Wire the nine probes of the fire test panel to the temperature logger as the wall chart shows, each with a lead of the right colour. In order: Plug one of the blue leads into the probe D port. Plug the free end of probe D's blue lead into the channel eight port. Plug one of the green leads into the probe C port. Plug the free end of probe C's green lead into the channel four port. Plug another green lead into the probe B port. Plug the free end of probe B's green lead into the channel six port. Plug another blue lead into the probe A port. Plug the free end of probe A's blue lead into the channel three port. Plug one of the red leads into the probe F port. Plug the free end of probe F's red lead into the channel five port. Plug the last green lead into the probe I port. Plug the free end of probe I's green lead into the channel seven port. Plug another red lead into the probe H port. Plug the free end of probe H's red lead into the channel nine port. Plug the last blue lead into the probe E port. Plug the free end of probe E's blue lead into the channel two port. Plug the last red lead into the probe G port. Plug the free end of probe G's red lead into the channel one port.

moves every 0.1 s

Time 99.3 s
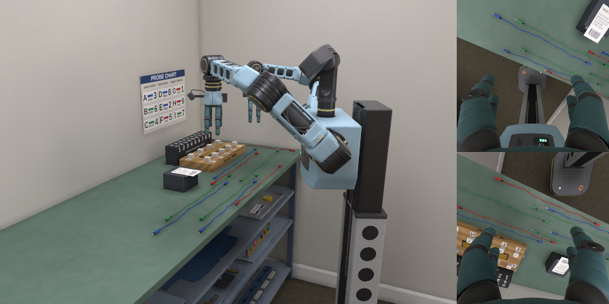C516 R529598725500600500496500400112t519434631i519566631m481566631r481434631e605557728 L487585618500600500504500600111t519566631i519434631m481434631r481566631e528544555

R501499499 L501500499
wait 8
Rt500501500i500499500m500499500r500501500 L501499496
Rt500512500i500488500m500488500r500512500 L501500482
L501501464500503501500
Rt500511500i500489500m500489500r500511500 L501503445501509502500
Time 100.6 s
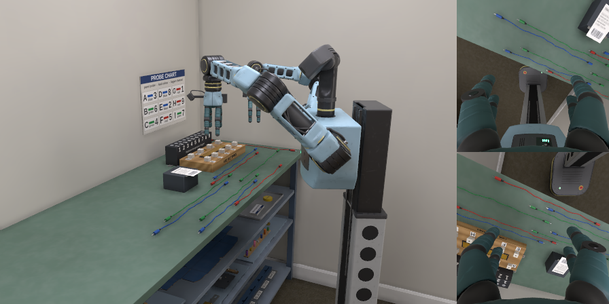C516 R529598726500600500496500400098t519443632i519558632m481558632r481442632e605557728 L487585614500600500505500600111t519566631i519434631m481434631r481566631e529544550

Rt500510499i500490499m500490499r500510499 L502504433501517502500
Rt500511498i500490500m500490500r500510500 L503505427501523503500e513509435
Rt500511493i500489495m500489495r500511495 L504505425500526503500e517513436
Rt500515486i500489489m500489489r500511489 L505506425500528503500e521518438
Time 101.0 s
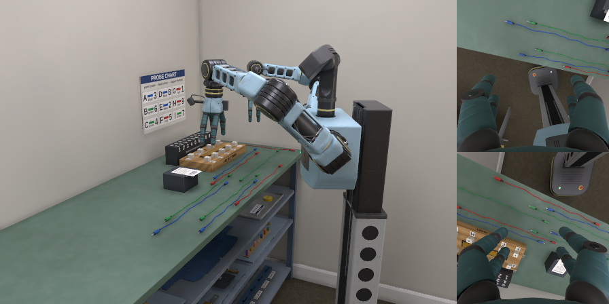C516 R529598725500600500496500400074t519456629i519546631m481546631r481454631e605557728 L487587591496600502527499596111t519566631i519434631m481434631r481566631e533546528

Rt500516483i500485484m500485484r500515484 L506506425500529503500e522525440
Rt500513486i500485484m500485484r500515484 L507507425503530505500e529532438
Rt500509490i500488487m500488487r500512487 L509507424505530509500e536539437
Rt500508495i500491491m500491491r500509491 L510507425510530512500e544548438
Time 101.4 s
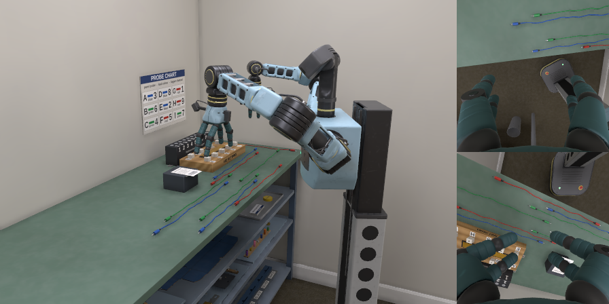C516 R529598725500600499496499400040t519473611i519529614m481529614r481471614e605557728 L489589566491599507558499581111t519566631i519434631m481434631r481566631e543556507

Rt500508498i500492495m500492495r500508495 L511507427513529515500
Rt500504499i500492497m500492497r500508497 L511507432516527515500
Rt500502499i500498499m500498499r500502499 L511507436518525515500
Rt500508496i500492495m500492495r500508495 L511507439520523514500
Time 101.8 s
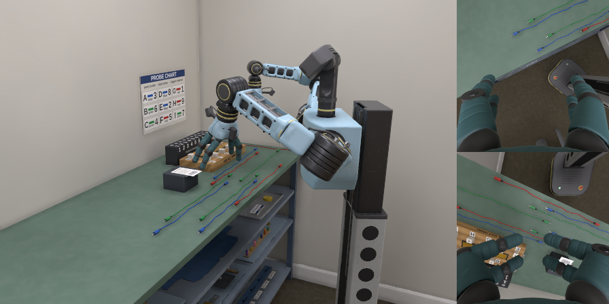C516 R530597725500600500496500400025t519480609i519521609m481521609r481479609e604557728 L493591543480593529581499558111t519566631i519434631m481434631r481566631e560576490

Rt500502499i500497498m500497498r500503498 L511507441523521514500
R501500500t500504498i500492496m500492496r500508496 L512508440526519513500
Rt500497502i500500502m500500502r500500502 L514508438530517513500
L516509434534512514500e530537499
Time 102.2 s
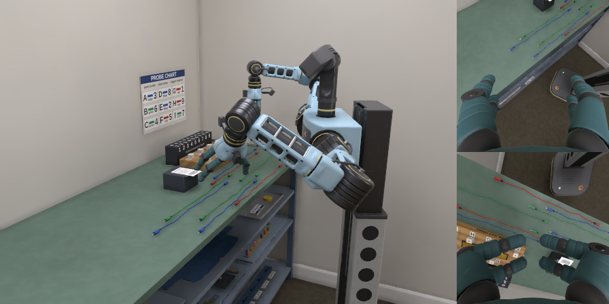C516 R529598725500600500496500400016t519484607i519516606m481516606r481484606e604557728 L496594524477576560593499537111t519566631i519434631m481434631r481566631e574592486

Ri500503503m500503503r500497503 L518510434536508514500e526534502
L517509442531504511500
L515508455523502508500
L510505473513501504500
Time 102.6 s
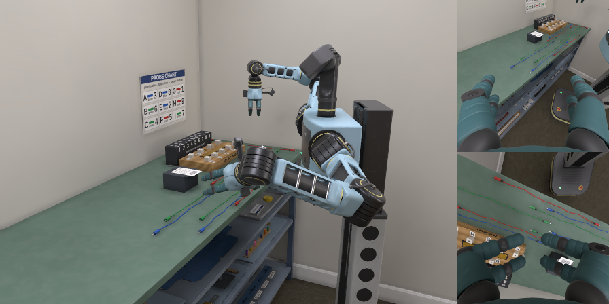C516 R530597725500600500496500400021t519481609i519518609m481518609r481482609e604557728 L502596504473545585595500530111t519566631i519434631m481434631r481566631e581601486

L505502487506500502500
hold
hold
hold
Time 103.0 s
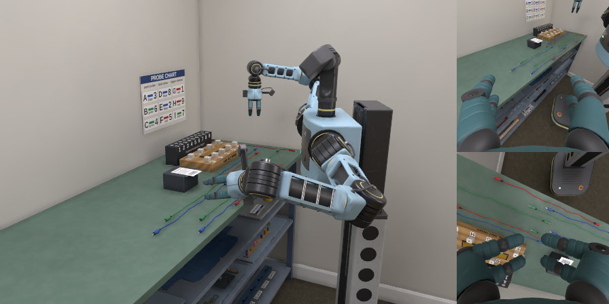C516 R529598725500600500496500400021t519481609i519518609m481518609r481482609e604557728 L503597501472540587595500530111t519566631i519434631m481434631r481566631e581602486

hold
hold
L502499501
R502500501
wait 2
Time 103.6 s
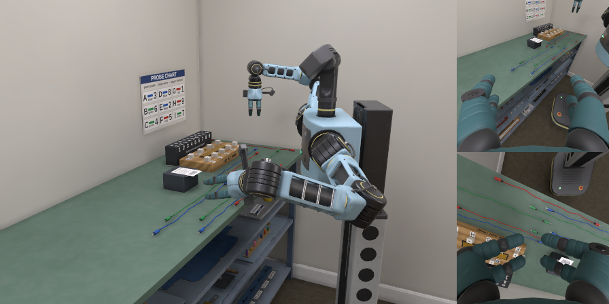C516 R530598725500600500496500400021t519481609i519518609m481518609r481482609e605557728 L503597501472541587595500530111t519566631i519434631m481434631r481566631e581602486

hold
R501499500 L501498501
R501495500e500496500 L501495501e499496500
R501488500e500489500 L501487501e499489500
R501479501e500480500 L501479500e499480500
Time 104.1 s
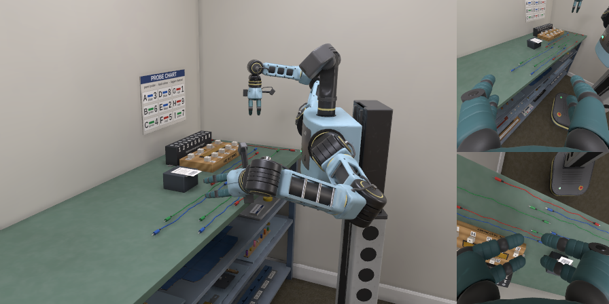C516 R530596725500600500496500400021t519481609i519518609m481518609r481482609e605556728 L503595501472541587595500530111t519566631i519434631m481434631r481566631e581601486

R501471501e500474499 L501471500e499473500
R501468501e499472499 L501468500e498471500
R501470500e500473499 L501470501e499473500
R501472500e500474500 L501471501e499474500
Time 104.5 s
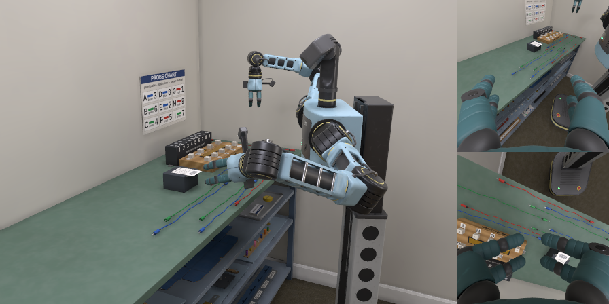C516 R530586725500600500496500400021t519481609i519518609m481518609r481482609e604547728 L503585501472541587595500530111t519566631i519434631m481434631r481566631e581592486

R501474500e500474500 L501473501e500474500
R501475501e501474500 L501474500e500474500
R501475501e501474500 L501474500e500474500
R502477501e501475500 L501476500e501475500
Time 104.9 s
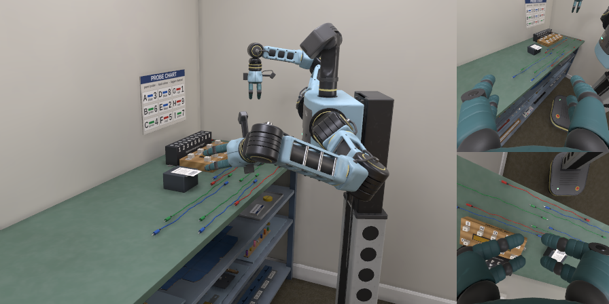C516 R530577725500600500496500400021t519481609i519518609m481518609r481482609e604538728 L503576501472541587595500530111t519566631i519434631m481434631r481566631e581583486

R502482500e501478501 L501482501e502478500
hold
R501496500
hold
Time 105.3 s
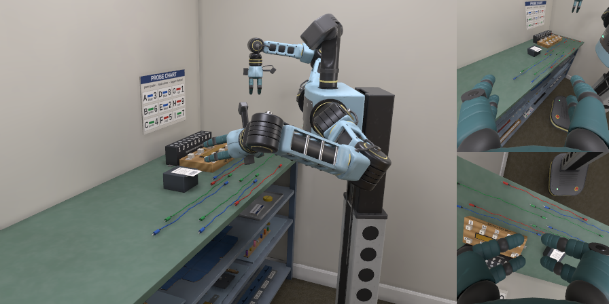C516 R530573725500600500496500400021t519481609i519518609m481518609r481482609e605533728 L503572501472541587595500530111t519566631i519434631m481434631r481566631e581578486

hold
L501498500 B500499500
B499493501
B497482501
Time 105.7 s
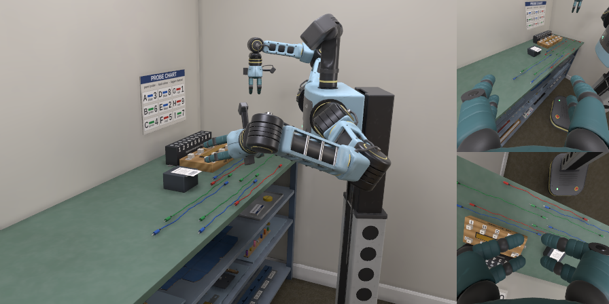C516 R530573725500600500496500400021t519481609i519518609m481518609r481482609e605533729 L503572501472540587595500530111t519566631i519434631m481434631r481566631e581578487

B494470502
B492459503
B491450504
B490443504
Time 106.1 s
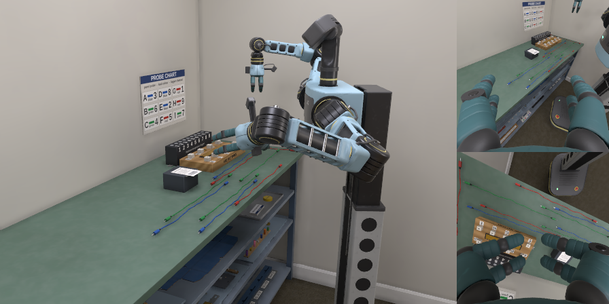C516 R533573744500600500497500400021t519481609i519518609m481518609r481482609e608533745 L509572520471541587595500531111t519566631i519434631m481434631r481566631e586578503

B489438504
B488435504
B488434504
B488436504
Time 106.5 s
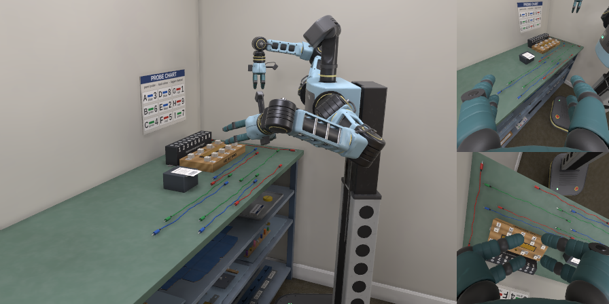C516 R537573770500600500498500400021t519481609i519518609m481518609r481482609e612533771 L516572546470540587595500532111t519566631i519434631m481434631r481566631e593578529

B489440504
B490446504
B492454504
B493464503
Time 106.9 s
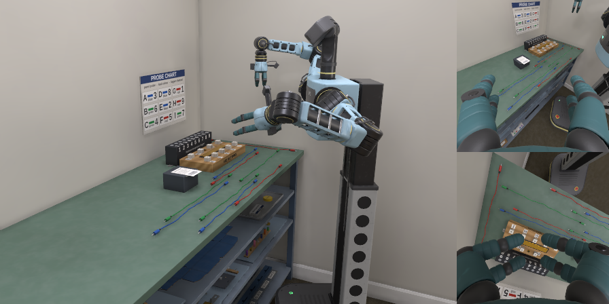C516 R541573792500600499499499400021t519481609i519518609m481518609r481482609e615533794 L522571568469541586594501533111t519566631i519434631m481434631r481566631e600578552

B495474502
B497486501
hold
hold
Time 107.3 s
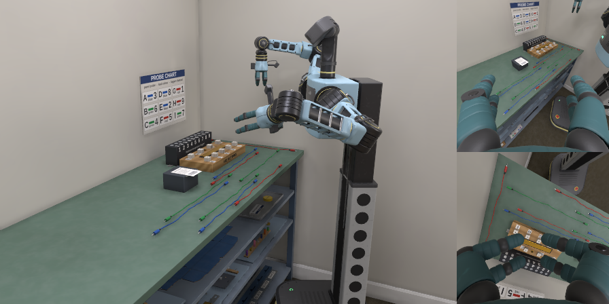C516 R542573796500600500500500400021t519481609i519518609m481518609r481482609e616533802 L523572572469541586594501534111t519566631i519434631m481434631r481566631e601578559

hold
hold
hold
hold
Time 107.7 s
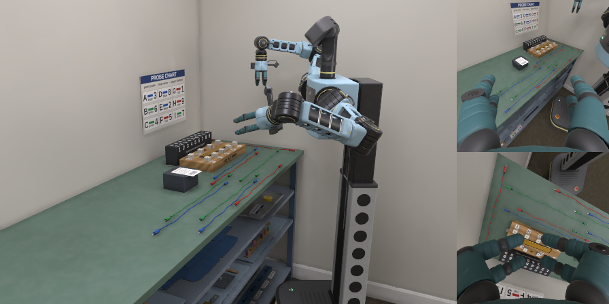C516 R541573795500600500500500400021t519481609i519518609m481518609r481482609e616533801 L523572571469540586594500534111t519566631i519434631m481434631r481566631e602578559

hold
hold
hold
R500500500
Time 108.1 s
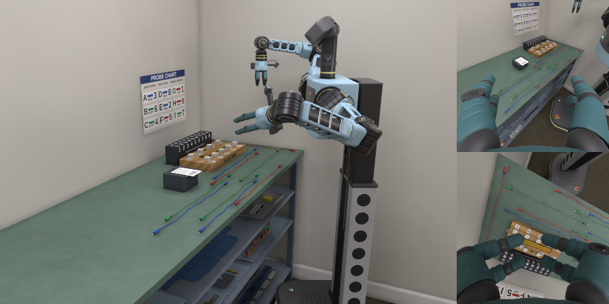C516 R541573796500600500500500400021t519481609i519518609m481518609r481482609e616533801 L523572571469540586594500534111t519566631i519434631m481434631r481566631e601578559

R498504501499500501500
R493510501497499502500e495509507
R486517501495498503500e490517513
R477525499493497505500e484526518
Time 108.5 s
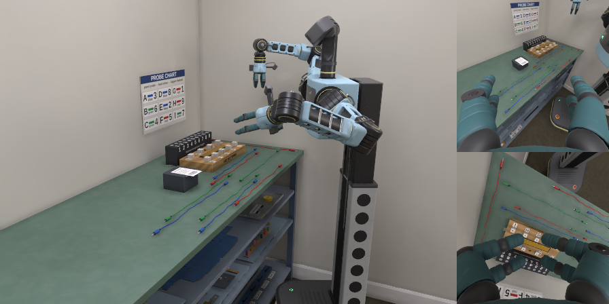C516 R538576796498600496501496400021t519481609i519518609m481518609r481482609e615535803 L523572571469540586594500534111t519566631i519434631m481434631r481566631e601578559

R469534495491497506500e479532520
R461543489489496507500e472541522
R454550480487494508500e464548521
R447555468486492509500e457554518
